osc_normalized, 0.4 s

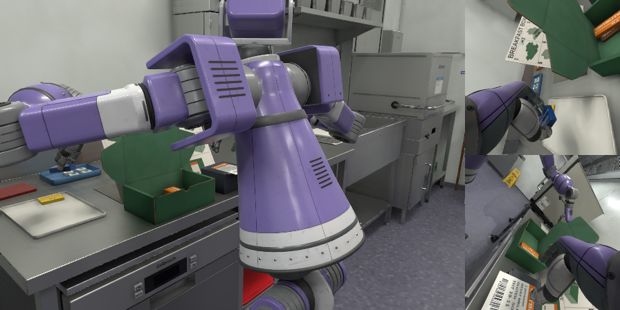R 343 -229 1053, 29 9 -95, 18 97 14, 58, tips 15 11 124, 21 83 125, 4 83 125, -13 84 122. L 509 234 1059, 32 30 -90, -69 73 0, 30, tips 15 -25 125, 22 -71 126, 4 -69 125, -13 -64 122. Base. Camera -469 641 1344, 65 -72 -26, -74 -67 1

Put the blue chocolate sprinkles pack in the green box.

[0.000, 0.000, 0.000, 0.000, 0.000, 0.000, -0.20, 0.000, 0.000, 0.000, 0.000, 0.000, 0.000, 0.000, 0.000, 0.000, 0.000, 0.000, 0.000, -0.379, -0.262, 0.285, -0.006, 0.003, -0.443, 0.69, 0.000, 0.000, 0.000, 0.000, 0.000, 0.000, 0.000, 0.000, 0.000, 0.000, 0.000, 0.000, 0.000, 0.000, 0.000]
